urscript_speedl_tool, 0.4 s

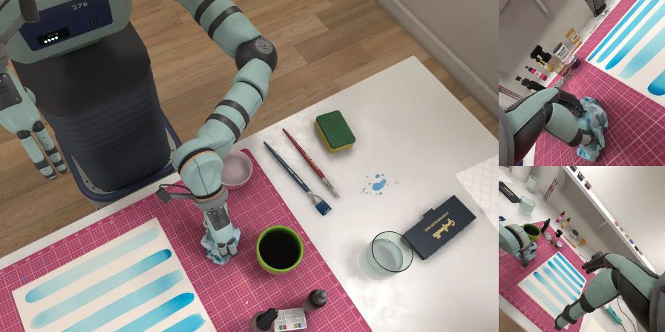R -256 489 280, 0 100 0, 52 0 -85, 81, tips 13 -10 103, 18 89 104, 3 90 105. L -18 813 238, 0 100 0, -52 0 85, 34, tips 13 -16 104, 18 -63 106, 3 -62 106. Camera 1579, 5 89 45, 100 -5 0

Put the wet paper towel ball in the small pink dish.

speedl(in_tool([-0.001, 0.000, 0.000, 0.00, 0.00, 0.00]), a=5) # right
rq_move(0) # right
set_thumb([0.000, 0.000, 0.000]) # right
set_index([0.000, 0.000, 0.000]) # right
set_middle([0.000, 0.000, 0.000]) # right
speedl(in_tool([0.062, -0.043, 0.001, 0.00, 0.00, 0.00]), a=5) # left
rq_move(143) # left
set_thumb([0.000, 0.000, 0.000]) # left
set_index([0.000, 0.000, 0.000]) # left
set_middle([0.000, -0.004, 0.001]) # left
